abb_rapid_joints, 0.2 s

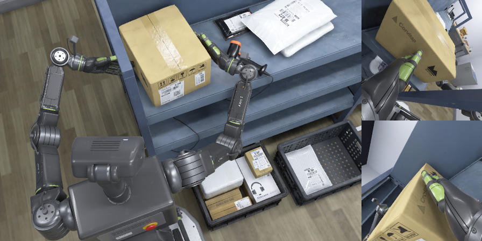R joints 23 37 37 89 -77 80 -145, 476 -406 1071, 20 98 2, 98 -20 8, 28, tips 55 104 74, 26 140 101, 5 154 102, -17 145 98, -40 121 87. L joints 77 -1 -41 48 108 -93 38, 481 -114 1077, -86 -47 -21, -52 75 41, 28, tips 56 -104 74, 26 -140 101, 3 -153 103, -17 -142 101, -39 -121 88. Torso joints 342. Camera -346 -106 2211, 45 -12 -89, -35 -94 -5
T_ROB_R: MoveAbsJ [22.8,36.6,36.6,88.8,-77.2,80.2,-144.7], vmax, fine, tool0;
T_ROB_R: g_MoveTo 28.0;
T_ROB_R: Set_thumb [55.4,104.0,74.3];
T_ROB_R: Set_index [26.0,140.3,100.9];
T_ROB_R: Set_middle [4.7,153.7,101.8];
T_ROB_R: Set_ring [-17.5,145.1,97.6];
T_ROB_R: Set_little [-39.9,121.3,87.4];
T_ROB_L: MoveAbsJ [77.4,-0.9,-40.7,47.7,107.8,-92.7,37.6], vmax, fine, tool0;
T_ROB_L: g_MoveTo 27.8;
T_ROB_L: Set_thumb [55.9,-103.7,74.5];
T_ROB_L: Set_index [26.0,-140.3,101.0];
T_ROB_L: Set_middle [3.0,-152.7,102.8];
T_ROB_L: Set_ring [-17.0,-142.1,101.1];
T_ROB_L: Set_little [-39.5,-120.6,88.2];
Set_torso [341.8];

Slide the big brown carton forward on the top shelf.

T_ROB_R: MoveAbsJ [23.3,36.6,35.2,88.6,-75.7,82.2,-144.8], vmax, fine, tool0;
T_ROB_R: g_MoveTo 28.4;
T_ROB_R: Set_thumb [55.6,103.9,74.0];
T_ROB_R: Set_index [26.7,142.5,97.8];
T_ROB_R: Set_ring [-17.3,144.8,97.8];
T_ROB_R: Set_little [-40.5,123.7,84.0];
T_ROB_L: MoveAbsJ [78.8,-2.3,-43.0,44.4,110.5,-91.9,34.7], vmax, fine, tool0;
T_ROB_L: g_MoveTo 28.3;
T_ROB_L: Set_thumb [55.9,-103.8,74.4];
T_ROB_L: Set_index [26.7,-142.5,97.8];
T_ROB_L: Set_middle [4.8,-153.0,101.9];
T_ROB_L: Set_ring [-17.2,-144.9,97.1];
T_ROB_L: Set_little [-39.7,-123.0,85.0];
